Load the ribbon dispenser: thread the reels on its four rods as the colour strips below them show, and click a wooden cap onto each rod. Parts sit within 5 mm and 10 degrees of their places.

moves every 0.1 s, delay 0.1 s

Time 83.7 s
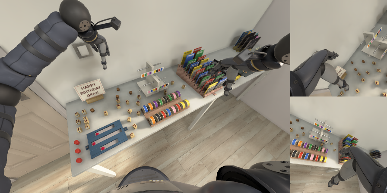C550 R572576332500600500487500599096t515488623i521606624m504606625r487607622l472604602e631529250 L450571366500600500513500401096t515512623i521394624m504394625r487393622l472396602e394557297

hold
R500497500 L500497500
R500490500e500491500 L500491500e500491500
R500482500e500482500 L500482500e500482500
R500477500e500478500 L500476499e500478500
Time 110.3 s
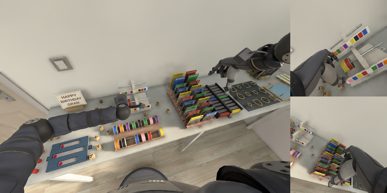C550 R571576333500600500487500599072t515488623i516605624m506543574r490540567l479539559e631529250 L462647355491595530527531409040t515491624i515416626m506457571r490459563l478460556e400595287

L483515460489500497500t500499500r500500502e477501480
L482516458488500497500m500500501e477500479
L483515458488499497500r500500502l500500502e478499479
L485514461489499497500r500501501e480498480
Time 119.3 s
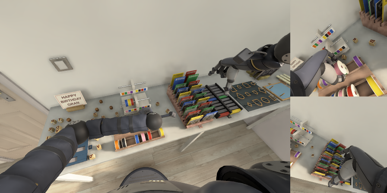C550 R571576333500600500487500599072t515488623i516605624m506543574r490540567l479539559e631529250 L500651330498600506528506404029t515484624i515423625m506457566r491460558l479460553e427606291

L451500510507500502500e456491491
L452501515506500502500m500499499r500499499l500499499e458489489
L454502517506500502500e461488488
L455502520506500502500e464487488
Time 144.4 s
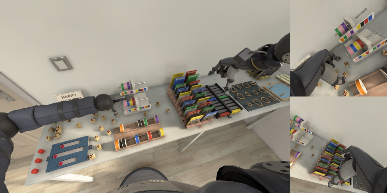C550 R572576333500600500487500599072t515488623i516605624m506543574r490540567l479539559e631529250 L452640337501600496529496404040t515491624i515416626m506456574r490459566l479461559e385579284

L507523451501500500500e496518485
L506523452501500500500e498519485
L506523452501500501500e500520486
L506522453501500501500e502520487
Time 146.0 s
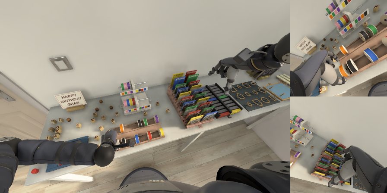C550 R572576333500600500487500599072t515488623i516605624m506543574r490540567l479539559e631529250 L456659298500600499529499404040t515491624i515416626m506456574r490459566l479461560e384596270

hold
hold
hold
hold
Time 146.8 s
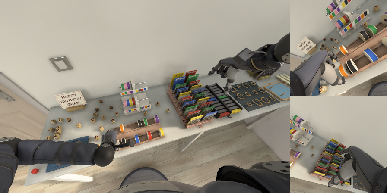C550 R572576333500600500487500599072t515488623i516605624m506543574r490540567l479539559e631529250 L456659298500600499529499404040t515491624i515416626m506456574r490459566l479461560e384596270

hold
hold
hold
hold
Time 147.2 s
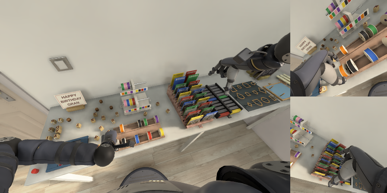C550 R572576333500600500487500599072t515488623i516605624m506543574r490540567l479539559e631529250 L456659298500600499529499404040t515491624i515416626m506456574r490459566l479461560e384596270

hold
L500504500
L499510500
L499516499
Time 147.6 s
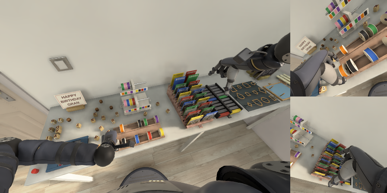C550 R572576333500600500487500599072t515488623i516605624m506543574r490540567l479539559e631529250 L456660298500600499529499404040t515491624i515416626m506456574r490459566l479461560e384596270

L499519499
L499516500
L499511500501500500500t500496500i500503500
L500507500t500488500i500511500
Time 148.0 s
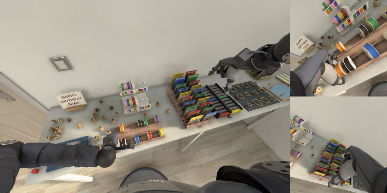C550 R572576333500600500487500599072t515488623i516605624m506543574r490540567l479539559e631529250 L456667298500600500529500404040t515491624i515416626m506456574r490459566l479461560e384599268

hold
Lt500498500i500502500
Lt500495499i500505499m500500498r500500499l500499499
Lt501488498i501512498m500500497r500500497l501500497
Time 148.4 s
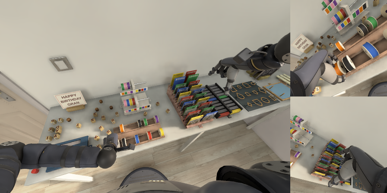C550 R572576333500600500487500599072t515488623i516605624m506543574r490540567l479539559e631529250 L456669298500600500529500404032t515486625i515421626m506456574r490459566l479461560e385599268

Lt501484497i502515497
L500493500t501485498m500500497r500500497l501499497e500496504
L500485500t501482497i502518497m500500497r500500497l501499497e498493505
L499473502i501518497m500500497e495489505
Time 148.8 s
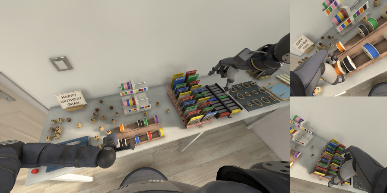C550 R572576333500600500487500599072t515488623i516605624m506543574r490540567l479539559e631529250 L456665298500600500529500404030t515484624i516423625m506456570r490459562l479460556e384598269

L498464505m500500497r500500497l500500498e494485506
L495468516499500500500
L491478528m500500497r500500497l500500498
L489485539498500500500
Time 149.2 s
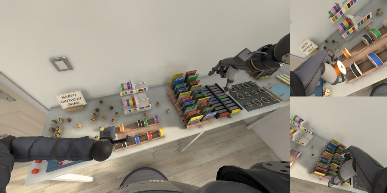C550 R572576333500600500487500599072t515488623i516605624m506543574r490540567l479539559e631529250 L453653305500600500529499404030t515484624i515423625m506456567r490460559l479460554e381591272

L488489546m500500497r500499498l500499498e495480510
L489490549499500499500e498481512
L491490549498500499500e501484512
L492490548m500499498r499499499l500499499e504487513
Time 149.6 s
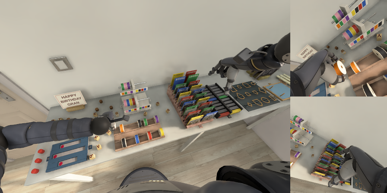C550 R571576332500600500487500599072t515488623i516605624m506543574r490540567l479539559e631529250 L449648323501600497529497404030t515484624i515423625m506456564r491459557l479459552e380584275

L493490549499500500500e507489515
L494490549499500500500e509490516
L494490549499500499500r500499499e512491517
L495490549499500499500e513492517
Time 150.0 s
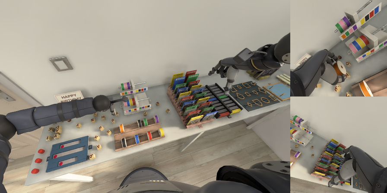C550 R572576333500600500487500599072t515488623i516605624m506543574r490540567l479539559e631529250 L446644345502600494529494404030t515484624i515423625m506455562r490458557l478458551e383579282

L496490549499500500500e517493519
L497490550499500500500e520493520
L498490549499500499500e523493521
L499491547
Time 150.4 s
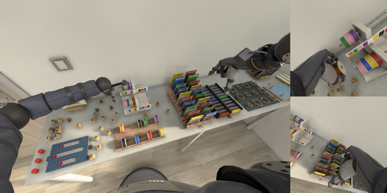C550 R572576333500600500487500599072t515488623i516605624m506543574r490540567l479539559e631529250 L444640367502600491528491405030t515484624i515423625m506455562r490457556l478458551e391575291

L500492543499500500500
L501494531
L501496519
L500498508
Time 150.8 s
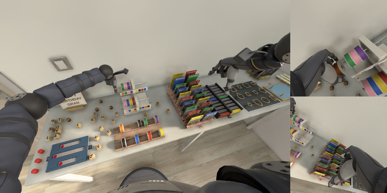C550 R571576332500600500487500599072t515488623i516605624m506543574r490540567l479539559e631529250 L444637383503599489528489405030t515484624i515423625m506455562r490457556l478458551e402573299

hold
hold
hold
hold
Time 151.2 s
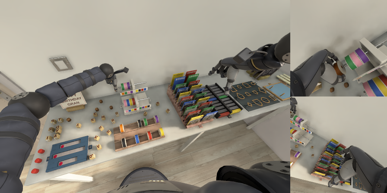C550 R572576333500600500487500599072t515488623i516605624m506543574r490540567l479539559e631529250 L445636385503599490528490405030t515484624i515423625m506455562r490457556l478458551e404573300

hold
hold
hold
hold
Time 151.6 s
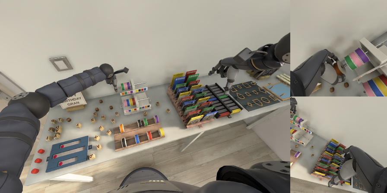C550 R572576333500600500487500599072t515488623i516605624m506543574r490540567l479539559e631529250 L445636384503599490528490405030t515484624i515423625m506455562r490457556l478458551e404573300

hold
hold
hold
hold
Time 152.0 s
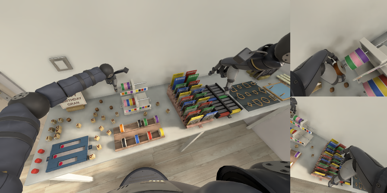C550 R572576333500600500487500599072t515488623i516605624m506543574r490540567l479539559e631529250 L445636384503599490528490405030t515484624i515423625m506455562r490457556l478458551e404573300

hold
hold
hold
hold
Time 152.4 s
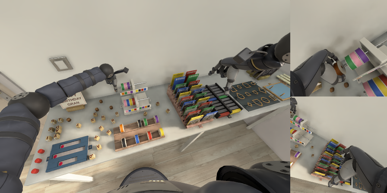C550 R572576333500600500487500599072t515488623i516605624m506543574r490540567l479539559e631529250 L445636384503599490528490405030t515484624i515423625m506455562r490457556l478458551e404573300

hold
hold
hold
hold
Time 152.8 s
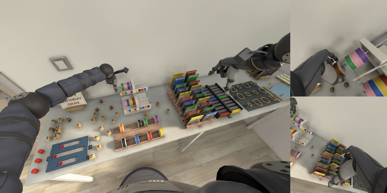C550 R572576333500600500487500599072t515488623i516605624m506543574r490540567l479539559e631529250 L445636384503599490528490405030t515484624i515423625m506455562r490457556l478458551e404573300

hold
hold
hold
hold
